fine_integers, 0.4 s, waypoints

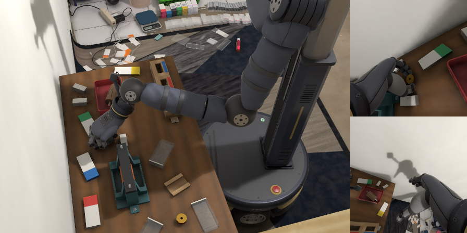R 542 6 403, 0 0 -100, 100 0 0, 96, tips 15 -12 123, 21 106 124, 4 106 125, -13 107 122, -28 104 102. L 576 289 16, 0 0 -100, -88 -47 0, 28, tips 15 -26 124, 23 -69 125, 6 -69 125, -10 -40 66, -21 -39 59. Camera 360 993 1029, 0 -62 -79, -100 1 -1
54216,583,40302,22209,22217,-11,9600,1493,-1202,12307,2112,10564,12424,394,10632,12533,-1255,10667,12163,-2816,10435,10223,57611,28868,1559,-26906,16195,14,2836,1512,-2571,12380,2349,-6911,12496,643,-6902,12473,-974,-4011,6569,-2120,-3915,5917

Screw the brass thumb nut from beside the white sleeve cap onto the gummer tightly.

54213,579,40315,22207,22218,-6,9600,1492,-1200,12307,2112,10562,12425,393,10631,12533,-1256,10666,12164,-2816,10434,10224,57611,28840,1604,-26899,16198,17,2110,1502,-2852,12412,2382,-6282,12560,645,-6467,12516,-978,-4020,6570,-2089,-3906,5963
